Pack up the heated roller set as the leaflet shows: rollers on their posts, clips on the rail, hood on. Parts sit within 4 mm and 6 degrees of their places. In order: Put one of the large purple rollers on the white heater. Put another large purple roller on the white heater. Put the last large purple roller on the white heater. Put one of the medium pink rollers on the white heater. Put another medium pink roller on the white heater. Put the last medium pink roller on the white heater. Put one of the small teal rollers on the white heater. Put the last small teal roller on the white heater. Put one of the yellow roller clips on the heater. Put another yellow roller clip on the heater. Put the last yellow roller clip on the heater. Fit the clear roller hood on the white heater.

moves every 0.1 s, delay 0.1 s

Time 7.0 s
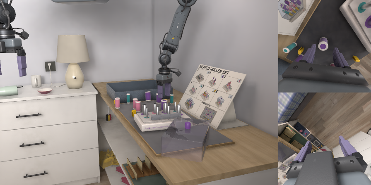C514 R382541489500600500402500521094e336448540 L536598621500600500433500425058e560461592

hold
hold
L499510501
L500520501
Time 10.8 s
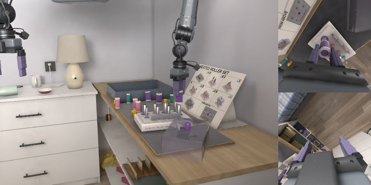C514 R382541489500600500402500521094e336448540 L549581568500600500433500425036e564437574

L500511500
L500511500
L501513500
L500518500
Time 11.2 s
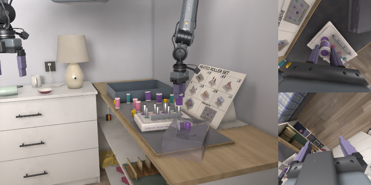C514 R382541489500600500402500521094e336448540 L550586568500600500433500425036e563442576

L500522500
L500522500
L500516500
L500509500
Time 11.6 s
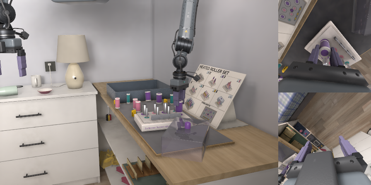C514 R382541489500600500402500521094e336448540 L549595568500600500433500425036e562450577

L500505500500500500510
hold
hold
hold
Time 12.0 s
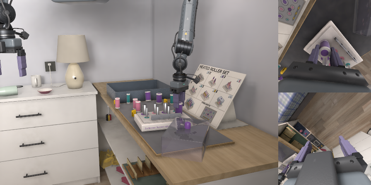C514 R382541489500600500402500521094e336448540 L549596568500600500433500425036e561452578

hold
hold
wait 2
L500484500500500500511
L499469504500501500500
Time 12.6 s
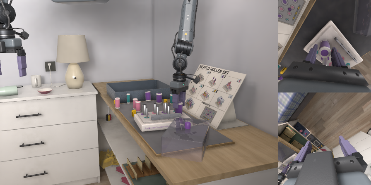C514 R382541489500600500402500521094e336448540 L549596568500600500433500425053e562450577

L498469519500504499500
L492479538500506500500
L489490549500506500500
L490499550500506500500
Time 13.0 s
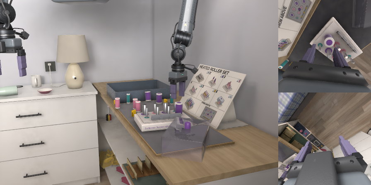C514 R382541489500600500402500521094e336448540 L547584579500600500429501430057e564440577

L488505551500506501500
L489506551500506500500
L490506551500507500500
L490507551500507500500
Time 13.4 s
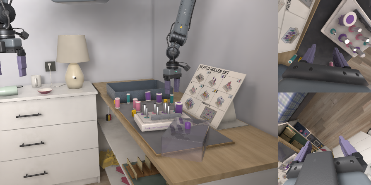C514 R382541489500600500402500521094e336448540 L543586601501600500422501437057e564447583

L489507551500506500500
L489507551500506500500
L489507550499506500500
L489507551499507500500e491524524
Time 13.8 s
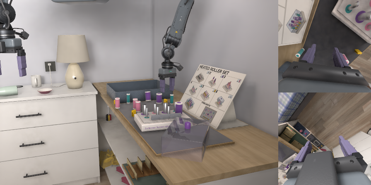C514 R382541489500600500402500521094e336448540 L539589621500600501417501444057e562453590

L489507551500507500500
L490507549500506500500
L490508551500506500500
L490510549500506500500
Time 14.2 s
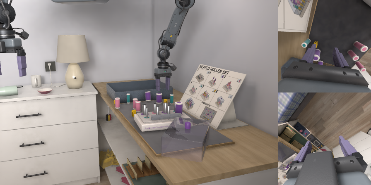C514 R382541489500600500402500521094e336448540 L535592646500600500412500453057e556466605

L491513539500505500500
L494514528500504499500
L497509515500503499500
hold
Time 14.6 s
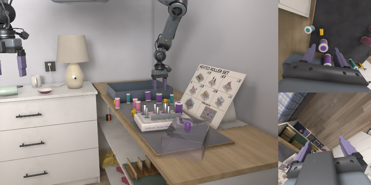C514 R382541489500600500402500521094e336448540 L532597661500600500409500459057e551472614

hold
hold
L500511500
L500520500
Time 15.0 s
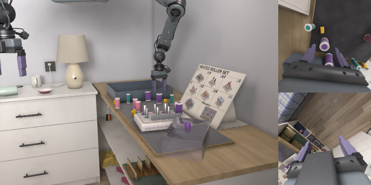C514 R382541489500600500402500521094e336448540 L532598662501600500408500461057e549474615

L499522500501500501500
L500518500501500501460
L501512500500500500460
L500506500500499500460
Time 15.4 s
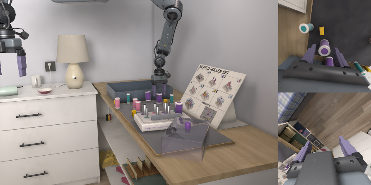C514 R382541489500600500402500521094e336448540 L532607662500600500408500461057e546478617

hold
L500500500500500500460
L499500500500500500490
L499500501500500500490
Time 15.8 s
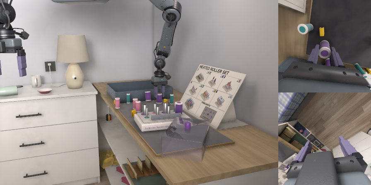C514 R382541489500600500402500521094e336448540 L532608662500600500408500460037e545479618

L500500500500500500490
hold
hold
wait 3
L498486491500501500500
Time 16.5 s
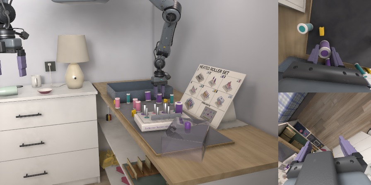C514 R382541489500600500402500521094e336448540 L531608662500600500408500460037e545479618

L495473481
L494473466500501499500
L489480455500501500500
L486485449
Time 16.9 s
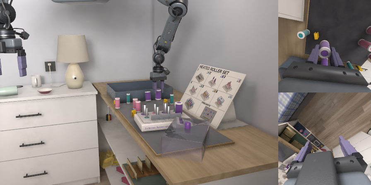C514 R382541489500600500402500521094e336448540 L528598649500600501408501462037e554470607

L487487447500501500500
L487487448500502500500
L487488447
L487488448500502501500
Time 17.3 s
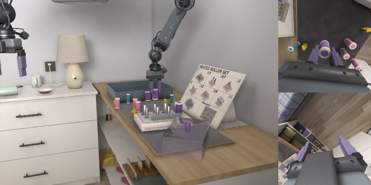C514 R382541489500600500402500521094e336448540 L522592626501600501407501463037e559463594

L486488448
L486488448500501500500
L487488448500501500500
L487488448500501500500
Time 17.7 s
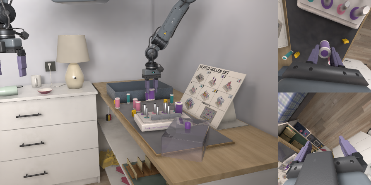C514 R382541489500600500402500521094e336448540 L515586603500600500406500465037e561456585

L487488448500502500500
L486489448
L487490449500501500500
L489494456500501500500
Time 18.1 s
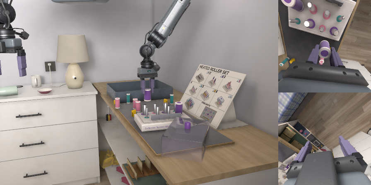C514 R382541489500600500402500521094e336448540 L510582582500600500405500467037e562453579

L492498466500501500500
L495500481
hold
hold
